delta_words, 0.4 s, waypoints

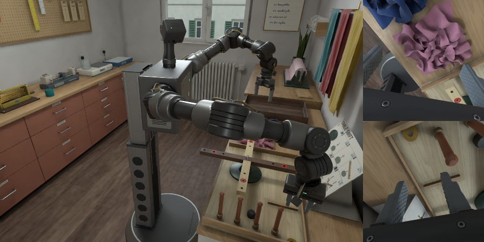R 396 612 577, 11 97 21, -89 0 47, 48. L 507 517 1361, 0 100 0, 42 0 -91, 110. Base. Camera 789, 0 45 89, 100 0 0

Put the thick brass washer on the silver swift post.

R right 6 down 106 near 23 ccw 1 L away 1 tipaway 0 B500500500
